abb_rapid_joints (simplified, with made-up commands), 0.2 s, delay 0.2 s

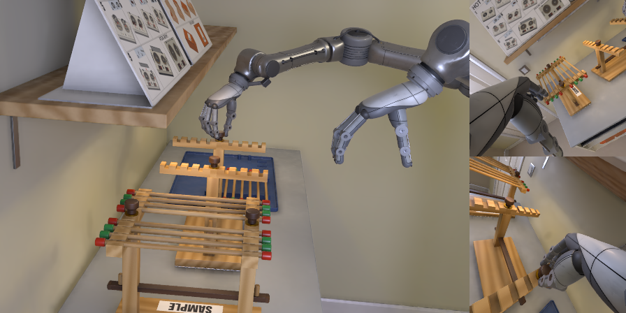R joints 90 48 -90 69 102 -42 2, 839 -199 307, 1 0 -100, 81 59 0, 20, tips 15 32 137, 27 68 138, 6 68 139, -11 75 132. L joints 22 86 8 130 80 -89 46, 519 431 461, 0 0 -100, -100 0 0, 104, tips 9 10 133, 25 -112 135, 6 -113 135, -11 -113 131. Torso joints 891. Base. Camera 734 1394 755, 3 -95 -31, -100 -6 6
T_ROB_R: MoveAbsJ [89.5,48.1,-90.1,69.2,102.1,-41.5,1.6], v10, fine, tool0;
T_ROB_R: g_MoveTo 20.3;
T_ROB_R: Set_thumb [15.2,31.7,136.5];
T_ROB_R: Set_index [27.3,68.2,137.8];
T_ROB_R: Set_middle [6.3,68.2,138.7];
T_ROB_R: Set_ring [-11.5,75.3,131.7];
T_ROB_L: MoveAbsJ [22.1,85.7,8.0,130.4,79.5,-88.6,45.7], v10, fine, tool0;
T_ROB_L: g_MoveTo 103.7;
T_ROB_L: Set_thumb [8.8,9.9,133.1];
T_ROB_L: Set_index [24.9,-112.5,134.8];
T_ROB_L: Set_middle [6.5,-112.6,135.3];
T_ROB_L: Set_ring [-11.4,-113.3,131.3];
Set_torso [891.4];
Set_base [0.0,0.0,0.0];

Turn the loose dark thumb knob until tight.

T_ROB_R: MoveAbsJ [89.9,48.4,-91.3,70.2,100.7,-40.7,4.7], v30, fine, tool0;
T_ROB_R: g_MoveTo 5.2;
T_ROB_R: Set_thumb [21.2,62.1,127.0];
T_ROB_R: Set_index [25.3,58.1,135.2];
T_ROB_R: Set_middle [6.3,55.8,133.5];
T_ROB_R: Set_ring [-11.5,75.4,131.7];
T_ROB_L: MoveAbsJ [22.2,85.7,7.9,130.4,79.5,-88.6,45.7], v10, fine, tool0;
Set_base [0.1,-0.1,0.0];
